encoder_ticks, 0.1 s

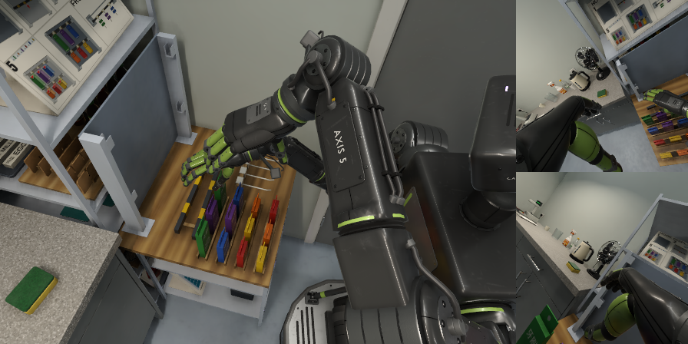R joints 14 16 8 118 41 -60 -15, 546 -222 270, 58 26 -77, 73 25 64, 80, tips 15 -1 124, 21 93 125, 4 95 125, -12 95 122, -28 96 106. L joints 135 4 -84 78 97 -98 74, 422 -67 583, 0 0 -100, -100 0 0, 96, tips 15 12 123, 21 -106 124, 4 -106 125, -13 -107 122, -28 -104 102. Torso joints 460. Base. Camera 418 304 1044, -2 -59 -80, -100 -2 4
2209,2230,2136,3392,2520,1370,1881,80,15,-1,124,21,93,125,4,95,125,-12,95,122,-28,96,106,3586,2096,1092,2930,3147,931,2891,96,15,12,123,21,-106,124,4,-106,125,-13,-107,122,-28,-104,102,460,0,0,2048

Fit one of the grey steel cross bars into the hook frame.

2212,2252,2172,3327,2546,1362,1899,58,15,13,124,21,81,125,4,83,125,-12,83,122,-27,87,109,3586,2097,1092,2931,3147,931,2892,96,15,12,123,21,-106,124,4,-106,125,-13,-107,122,-28,-104,102,460,0,0,2048
